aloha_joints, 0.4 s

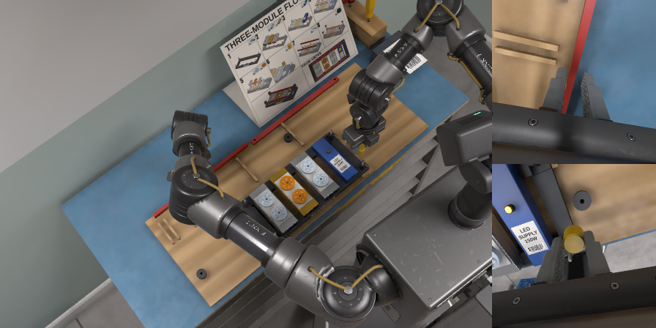R joints 100 13 -118 119 -63 -3 14, 416 -113 93, 0 0 -100, -3 -100 0, 26. L joints 90 23 -118 60 -65 13 45, 639 298 55, 1 0 -100, 100 8 1, 21. Torso joints 771. Base. Camera -57 468 1499, 40 -18 -90, -57 -82 -9
[1.577, 0.395, -2.057, 1.048, -1.142, 0.233, 0.782, 0.19, 1.745, 0.228, -2.058, 2.071, -1.096, -0.055, 0.246, 0.24, 0.771, 0.000, 0.000, 0.000]

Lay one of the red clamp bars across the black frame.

[1.577, 0.395, -2.056, 1.052, -1.142, 0.230, 0.785, 0.19, 1.762, 0.085, -2.022, 1.841, -1.096, 0.069, 0.097, 0.01, 0.771, 0.000, 0.000, 0.000]
